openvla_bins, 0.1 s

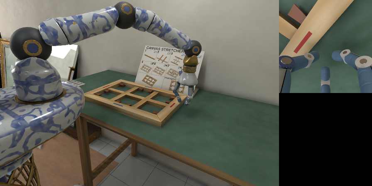R 223 38 824, -4 93 37, 93 18 -33, 28, tips 0 -21 146, 19 11 146, -20 11 146. Base. Camera 404, 3 -92 -38

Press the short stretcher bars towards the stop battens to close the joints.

129 129 127 128 132 131 50 128 128 128 128 128 128 128 128 128 128 128 128
